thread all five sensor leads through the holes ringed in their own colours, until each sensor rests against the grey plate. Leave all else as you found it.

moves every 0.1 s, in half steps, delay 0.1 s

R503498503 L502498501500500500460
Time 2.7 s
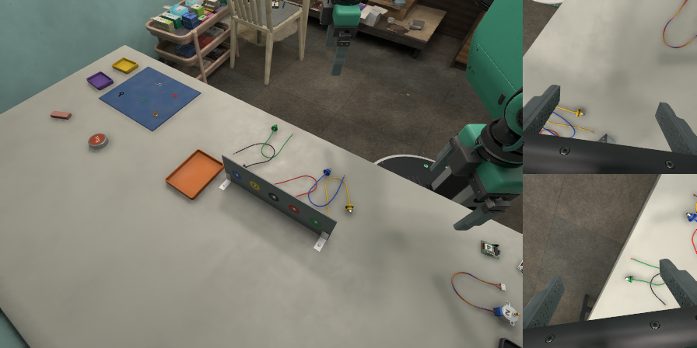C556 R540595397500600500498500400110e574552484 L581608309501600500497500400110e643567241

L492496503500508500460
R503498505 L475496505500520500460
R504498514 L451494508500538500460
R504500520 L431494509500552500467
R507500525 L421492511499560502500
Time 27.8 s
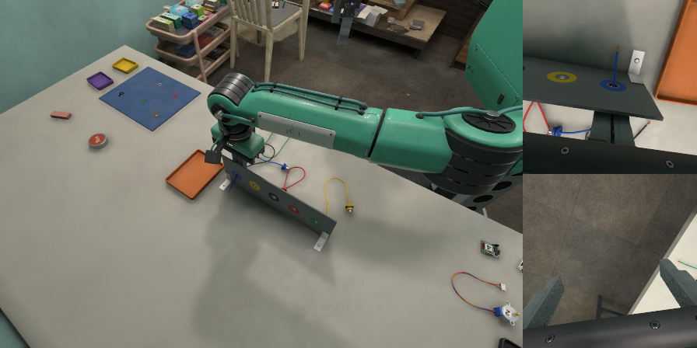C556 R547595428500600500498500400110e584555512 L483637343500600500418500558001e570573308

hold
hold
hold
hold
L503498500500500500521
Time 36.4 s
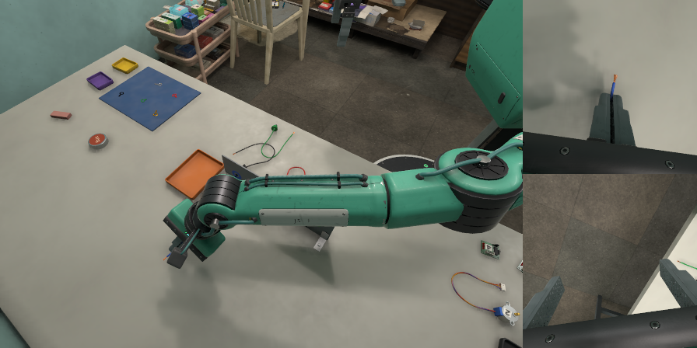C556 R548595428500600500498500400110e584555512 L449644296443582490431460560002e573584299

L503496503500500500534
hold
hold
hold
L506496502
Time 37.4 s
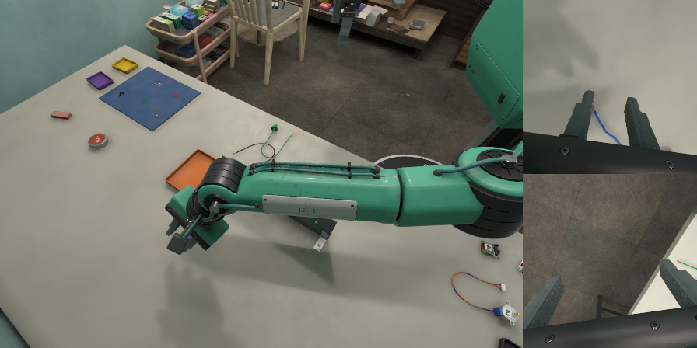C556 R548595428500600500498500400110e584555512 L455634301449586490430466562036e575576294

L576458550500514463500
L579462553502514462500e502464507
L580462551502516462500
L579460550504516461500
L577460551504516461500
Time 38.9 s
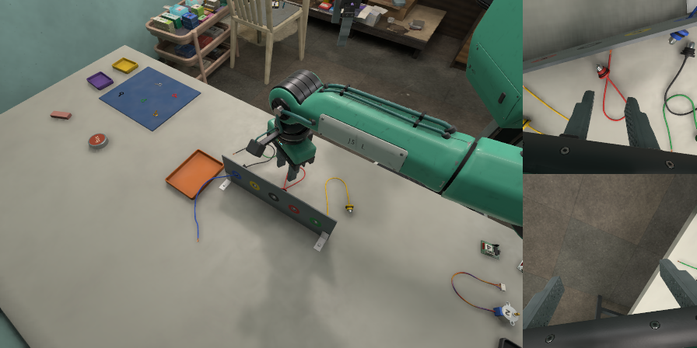C556 R547595428500600500498500400110e584555512 L512637339500600500452500588036e584567280

L510538506
hold
hold
hold
hold
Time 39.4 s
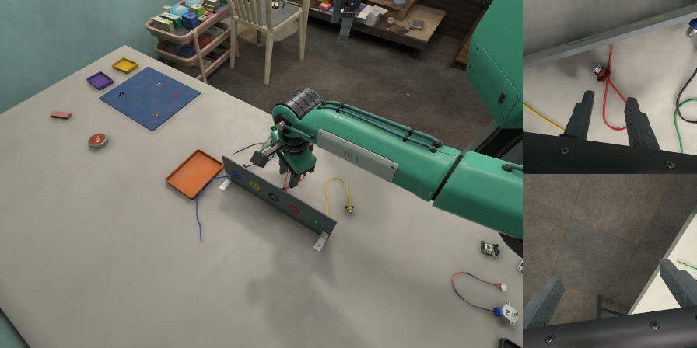C556 R548595428500600500498500400110e584555512 L513640339500600500453500588036e584570280

hold
hold
L503498500
hold
hold
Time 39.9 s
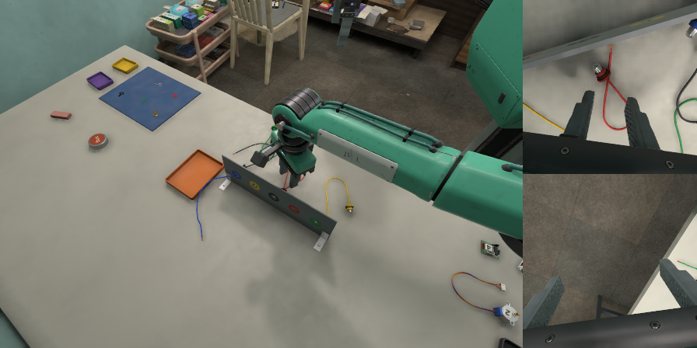C556 R548595428500600500498500400110e584555512 L513640339500600500453500588036e584570280

L512510505500496500476
L522522508500492500500
L528532508500490500500
L525532508500490500500e503506497
L515526505e499506502
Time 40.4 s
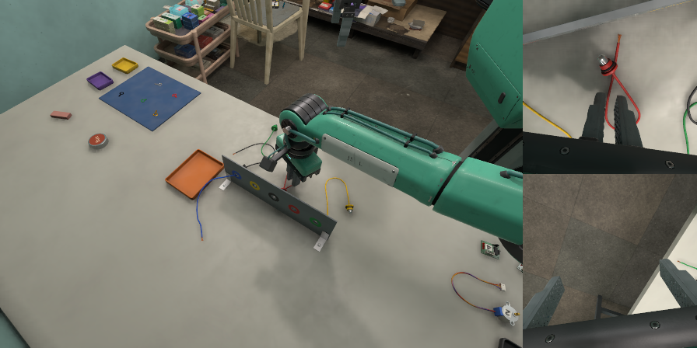C556 R548595428500600500498500400110e584555512 L518646341500600500447500585012e585571279

L504518501
L494510495500504500500
L488504492500508500500
L491500495
L497500497
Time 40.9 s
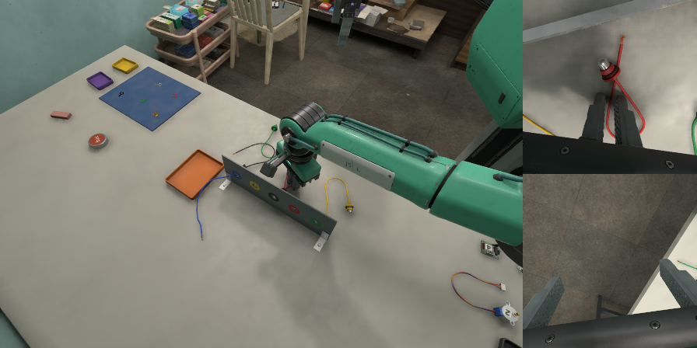C556 R548595428500600500498500400110e584555512 L517649340500600500449500586012e584573279

hold
hold
L500500500499500502489
hold
hold
hold
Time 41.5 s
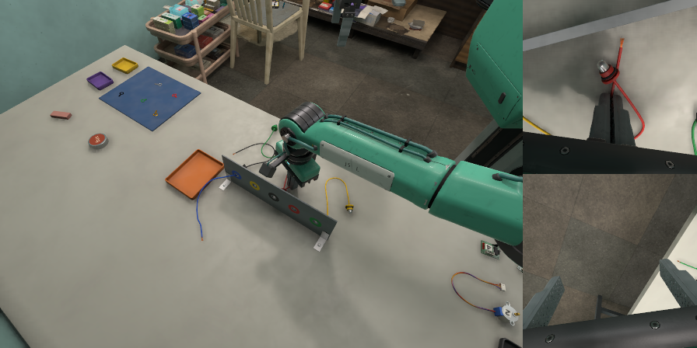C556 R548595428500600500498500400110e584555512 L516649340500600499449501586002e584573279

L509498505
L522494514
L537494521
L546492527
L547494528
L544496525e503496497
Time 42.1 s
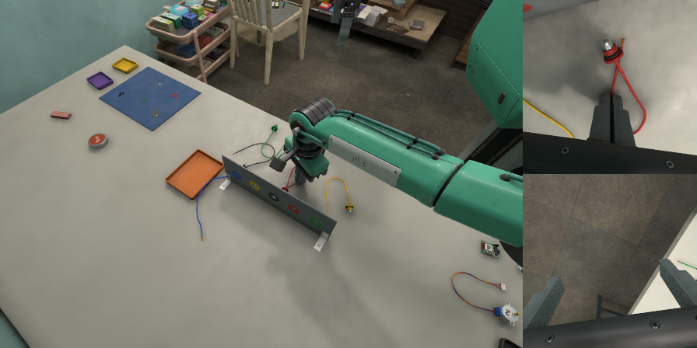C556 R548594428500600500498500400110e584555512 L525648345499600499449500586002e586572277

L532498518e501496498
L516498509e500500500
Le499502502
hold
hold
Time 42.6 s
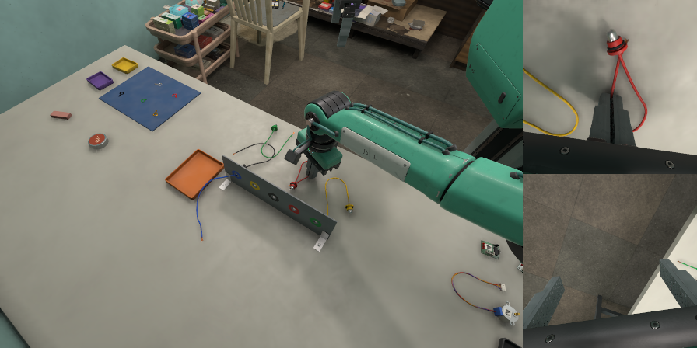C556 R548595428500600500498500400110e584555512 L529648347500600499449500586002e586571277

hold
hold
hold
L546490527
L584478549e503482500
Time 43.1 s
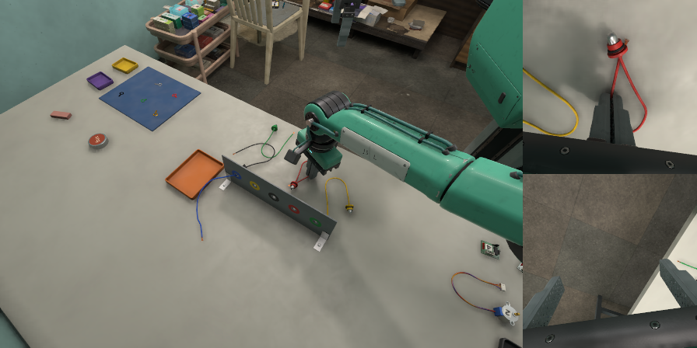C556 R548595428500600500498500400110e584555512 L530648348500600499449500586002e586571276

L575444544500494500500
L543416521501484498500
L513420488501476498500
L495442456501472498500
L468470433500466500500e525490474
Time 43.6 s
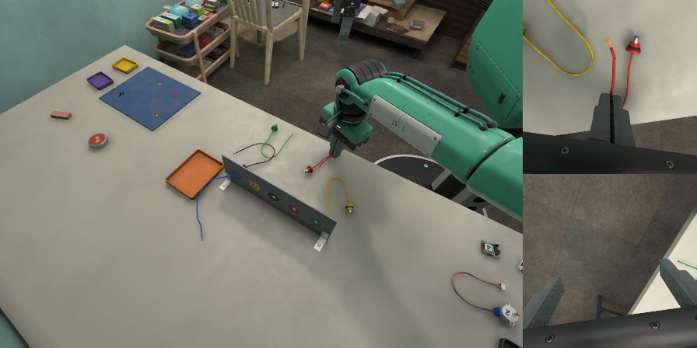C556 R548595428500600500498500400110e584555512 L543632353500600500439500579002e591564273

L448494423500464500500e518502479
L438516431500468500500e505514491
L440528448500476500500e496514502
L457522468499484502500e491512508
L478512483499492502500
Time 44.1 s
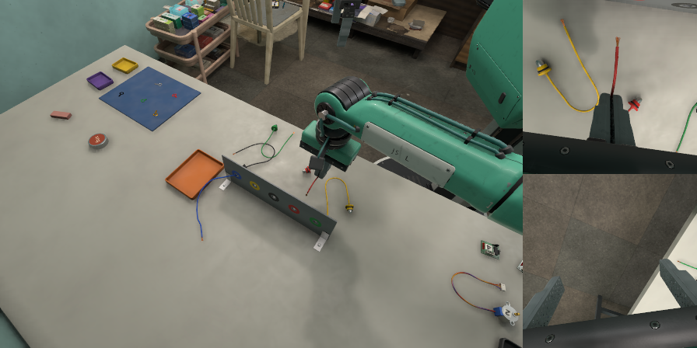C556 R548595428500600500498500400110e584555512 L529634336501600500420500559002e593565270

L494504495
hold
L502498501
hold
hold
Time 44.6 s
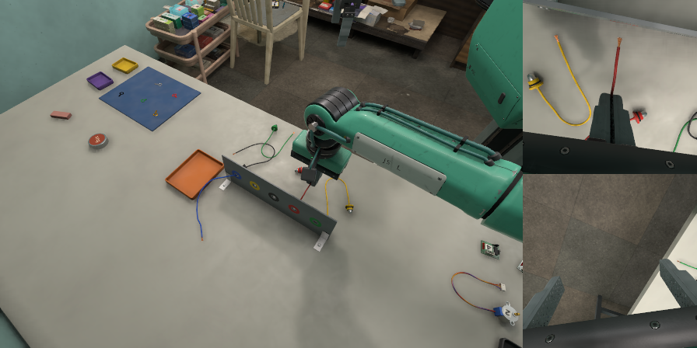C556 R548595428500600500498500400110e584555512 L527636334500600500418500558002e593566270

hold
hold
hold
hold
hold
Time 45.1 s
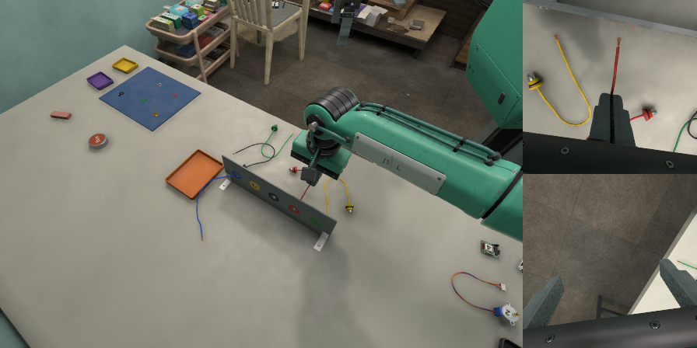C556 R548595428500600500498500400110e584555512 L527636334500600500418500558002e593566270

hold
hold
hold
hold
hold
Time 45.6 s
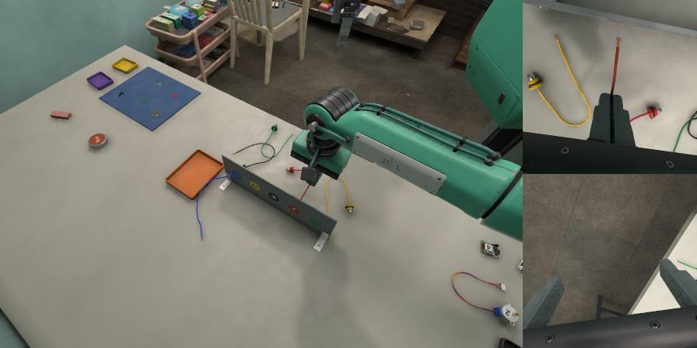C556 R548595428500600500498500400110e584555512 L527636334500600500418500558002e593566270

hold
hold
hold
hold
hold
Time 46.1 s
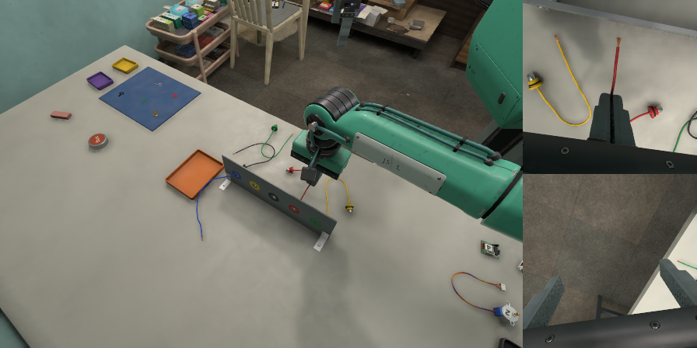C556 R548595428500600500498500400110e584555512 L527636334500600500418500558002e593566270

hold
hold
hold
hold
hold
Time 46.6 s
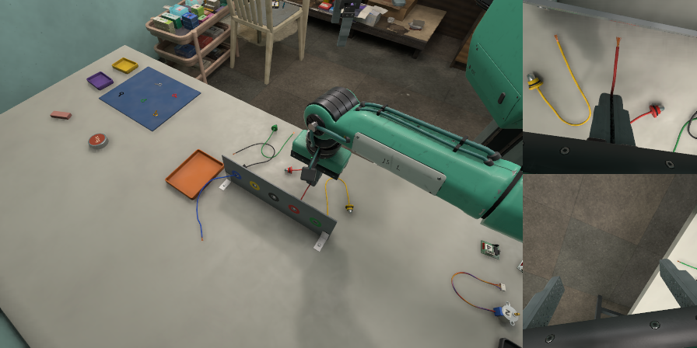C556 R548595428500600500498500400110e584555512 L527636334500600500418500558002e593566270

L500498500
L495502496
L491506492
L491504489
L492500491
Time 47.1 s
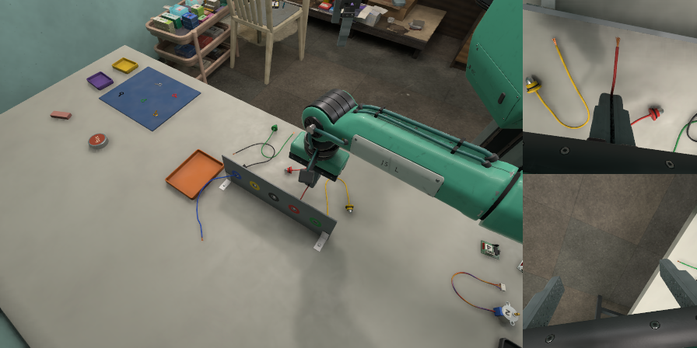C556 R548595428500600500498500400110e584555512 L525637333500600500418500558002e593567270

L492498488
L493498486
L497498492
L500498497
hold
